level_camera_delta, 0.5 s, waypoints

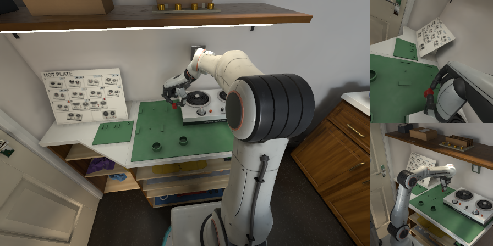R -56 493 620, -1 100 1, -88 -1 47, 8, tips 24 45 155, 25 85 157, 9 64 89, -15 61 80, -31 60 72. Base. Head -7 46. Camera 631, 0 72 70, 100 0 0

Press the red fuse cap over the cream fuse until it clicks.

R700481515499507499492t501512495i502489495m500500500r500501500l501500500
